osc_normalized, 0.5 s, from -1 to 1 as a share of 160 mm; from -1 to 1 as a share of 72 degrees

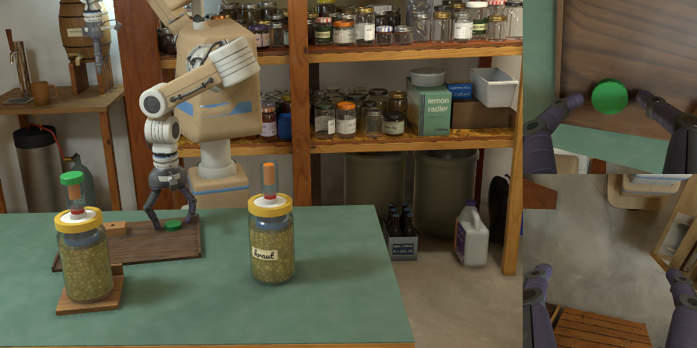R 341 -225 298, 0 0 -100, 0 100 0, 126, tips 0 -74 146, 0 74 147. L 179 503 27, 0 0 -100, 99 16 0, 60, tips 0 39 146, 0 -38 147. Base. Camera 224 1935 668, -18 -92 -35, -98 20 -5

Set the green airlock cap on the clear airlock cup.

[0.000, 0.000, 0.000, 0.000, 0.000, 0.000, -1.00, 0.000, 0.000, 0.000, 0.000, 0.000, 0.000, 0.001, -0.003, -0.005, 0.000, 0.000, 0.000, 0.20, 0.000, -0.033, 0.001, 0.000, 0.033, 0.000, 0.000, 0.000, 0.000]
